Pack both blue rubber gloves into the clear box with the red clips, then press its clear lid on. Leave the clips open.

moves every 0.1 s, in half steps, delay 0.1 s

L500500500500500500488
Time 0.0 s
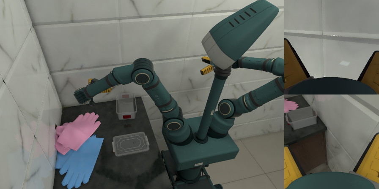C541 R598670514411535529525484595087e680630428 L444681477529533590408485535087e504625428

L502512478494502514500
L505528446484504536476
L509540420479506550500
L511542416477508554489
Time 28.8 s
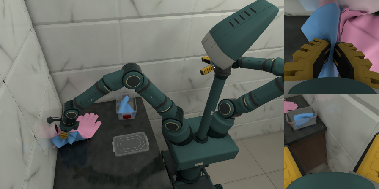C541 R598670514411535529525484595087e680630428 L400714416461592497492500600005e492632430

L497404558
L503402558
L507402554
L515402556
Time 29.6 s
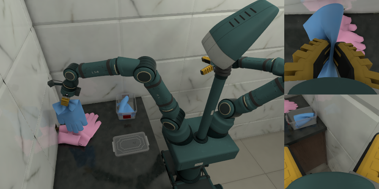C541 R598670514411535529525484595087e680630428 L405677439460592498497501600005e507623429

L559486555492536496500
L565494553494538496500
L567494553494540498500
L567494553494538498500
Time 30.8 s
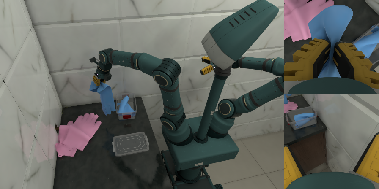C541 R598670514411535529525484595087e680630428 L446672473467593514571515569005e529618416

L565496553494538502500
L565494553496538502500
L565494553496538502500
L569494553496538504500
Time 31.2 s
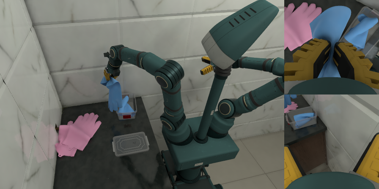C541 R598670514411535529525484595087e680630428 L459671484469593519586520547005e531618413

L567494553496536504500
L567494553496538504500
L561496551496536504500
L538496532498524504500
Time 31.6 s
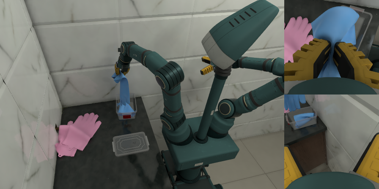C541 R598670514411535529525484595087e680630428 L473670495471593524595524521005e531618411

L514498512
L502500500
hold
hold
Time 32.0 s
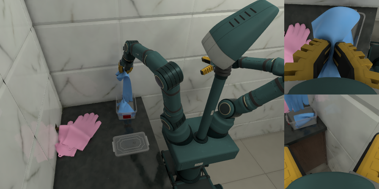C541 R598670514411535529525484595087e680630428 L477670498472593525596525514005e531618411

hold
hold
hold
hold
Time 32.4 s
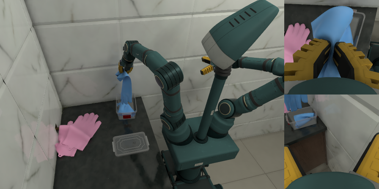C541 R598670514411535529525484595087e680630428 L477670498472593525596525514005e531618411

hold
hold
hold
hold
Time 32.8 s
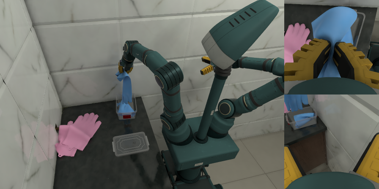C541 R598670514411535529525484595087e680630428 L477670498472593526596525514005e531618411

hold
hold
hold
E498500
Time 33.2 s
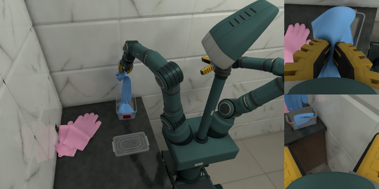C541 R598670514411535529525484595087e680630428 L477670498472593525596525514005e531618411

E481496
E452490
E422484
E407482
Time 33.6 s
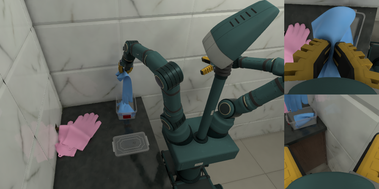C541 R598670514411535529525484595087e680630428 L477670498472593525596525514005e531618411

E413483
E440488
hold
hold
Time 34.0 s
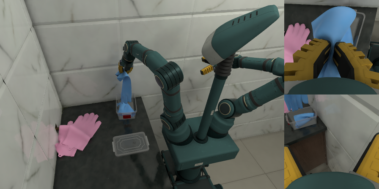C541 R598670514411535529525484595087e680630428 L477670498472593525596525514005e531618411

hold
hold
hold
hold
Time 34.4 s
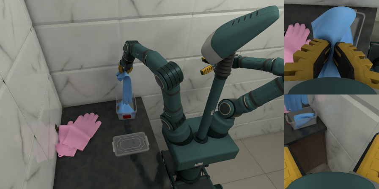C541 R598670514411535529525484595087e680630428 L477670498472593525596525514005e531618411

hold
hold
hold
hold
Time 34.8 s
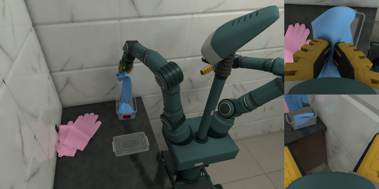C541 R598670514411535529525484595087e680630428 L477670498472593525596525514005e531618411

hold
hold
hold
hold
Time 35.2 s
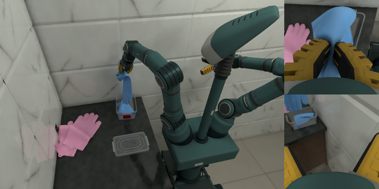C541 R598670514411535529525484595087e680630428 L477670498472593525596525514005e531618411

hold
hold
hold
hold
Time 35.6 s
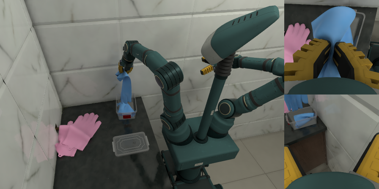C541 R598670514411535529525484595087e680630428 L477670498472593525596525514005e531618411

hold
hold
hold
hold
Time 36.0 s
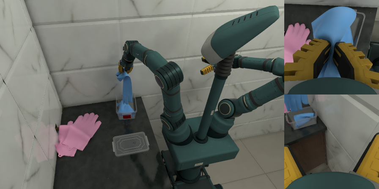C541 R598670514411535529525484595087e680630428 L477670498472593525596525514005e531618411

hold
hold
hold
hold
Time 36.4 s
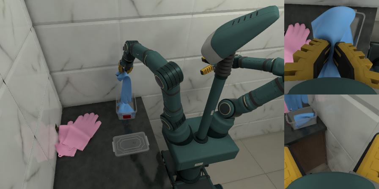C541 R598670514411535529525484595087e680630428 L477670498472593525596525514005e531618411

hold
hold
hold
L491518505489500488500
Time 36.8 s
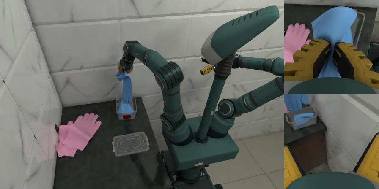C541 R598670514411535529525484595087e680630428 L477670498472593525596525514005e531618411

L484538508479500477500
L480550513475500473500
L482552509476500474500
L489560505481500481500
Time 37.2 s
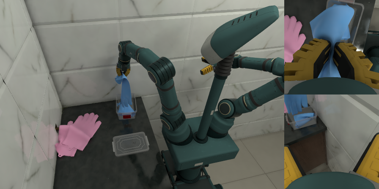C541 R598670514411535529525484595087e680630428 L474677500487598512599512512005e524618419

L493574504489500488500
L498582501
L502586499499500498500
L505588497
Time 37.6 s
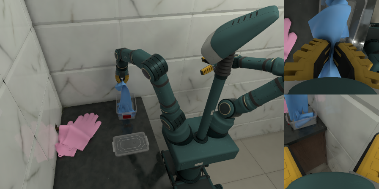C541 R598670514411535529525484595087e680630428 L472693500494600505599505511005e517619428

L505590497
L507590496
L509590495
L511590495
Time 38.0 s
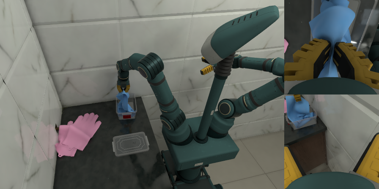C541 R598670514411535529525484595087e680630428 L474712500495600505599505511005e513621433

L509590495
L507584496
L505576497
L504568500
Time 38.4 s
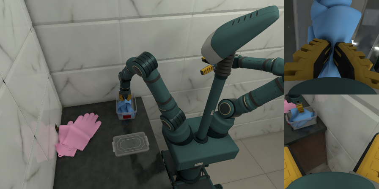C541 R598670514411535529525484595087e680630428 L476732499495600505599505511005e505624442

L502562499500500500537
L500548500
L500534500
L500518500
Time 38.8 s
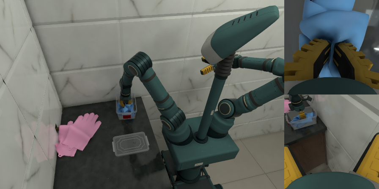C541 R598670514411535529525484595087e680630428 L476742499495600505599505511005e501627448

hold
hold
hold
L500500500500500500497
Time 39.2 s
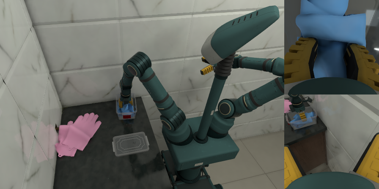C541 R598670514411535529525484595087e680630428 L476744499495600505599505511041e500628449

hold
hold
hold
hold
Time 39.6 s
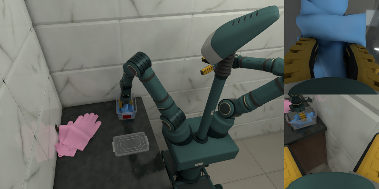C541 R598670514411535529525484595087e680630428 L476743499495600505599505511040e500628449

L499460498
L499422498
L494402492
L485408480501496502490
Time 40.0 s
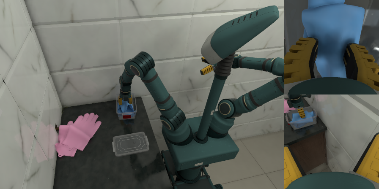C541 R598670514411535529525484595087e680630428 L476733498494600505599505511041e504625444

L466440455501478506479
L447472431503458510466
L439498417504450512500
L436506414502452513465
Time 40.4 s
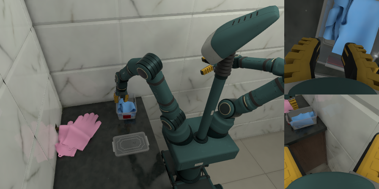C541 R598670514411534529525484595087e680630428 L466723485487599505593510535013e512621431

L436510414504454512500
L438510415506456512500
L437510413506456512500
L437510411507454514500
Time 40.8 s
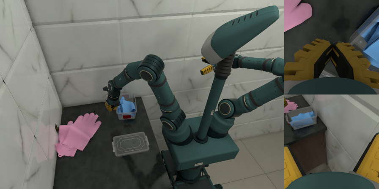C541 R598670514411535529525484595087e680630428 L455725470479598503578515560000e513621428

L436510414507454514500
L437510416509456513500
L436510414512456514500
L435510412512456514500
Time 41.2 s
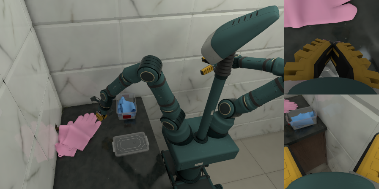C541 R598670514411535529525484595087e680630428 L441727452469595501553517583000e512621427

L435510412512456514500
L437510416513458516500
L435510412515458517500
L437512413517458516500
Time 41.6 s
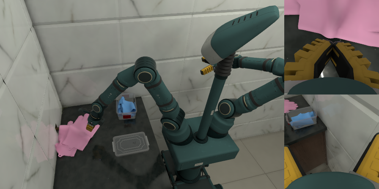C541 R598670514411535529525484595087e680630428 L428729434460591498523512597000e507623429

L435516412517456516500
L436526418516460514500
L439542430512474510500
L447560444
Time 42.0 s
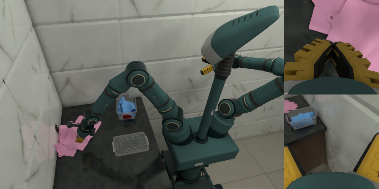C541 R598670514411534529525484595087e680630428 L415733416451587496494501600000e498629429

L456568462501498502500
L465570475
L479558490
L490548498
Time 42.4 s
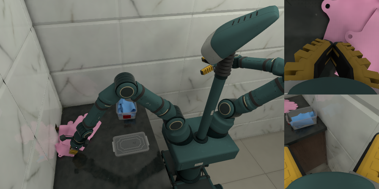C541 R598670514411535529525484595087e680630428 L406747408451587495491500600000e485639422

L489528505501508502500
L480508510501512502500
L472504512500514500500
L469504514500516500500
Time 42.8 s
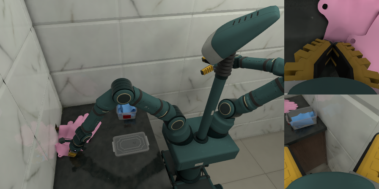C541 R599670514411534529525484595087e680630428 L403751409450586498496500600000e482644417

L470504511500516500500
L471504510500516500500
L471504513500514500500
L472500512500514500500
